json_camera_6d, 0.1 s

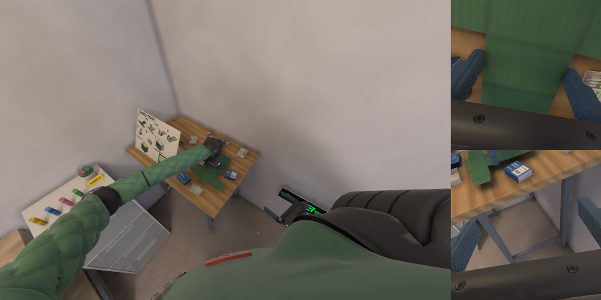R 241 250 725, -55 -32 77, 80 -48 37, 110. L -83 128 974, 0 67 75, -78 -47 42, 89. Base. Camera 1699, 0 -67 -75
{"right": {"position": [0.241, 0.250, 0.725], "rotation": [-0.243, -0.818, -0.522, 0.796, -0.476, 0.374], "gripper": 0.110}, "left": {"position": [-0.083, 0.128, 0.974], "rotation": [-0.626, 0.582, -0.519, -0.780, -0.467, 0.417], "gripper": 0.089}, "base": [0.000, 0.000, 0.000]}

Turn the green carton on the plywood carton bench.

{"right": {"position": [0.241, 0.250, 0.725], "rotation": [-0.244, -0.817, -0.523, 0.796, -0.477, 0.373], "gripper": 0.110}, "left": {"position": [-0.071, 0.128, 0.954], "rotation": [-0.704, 0.529, -0.473, -0.710, -0.525, 0.469], "gripper": 0.083}, "base": [0.000, 0.000, 0.000]}
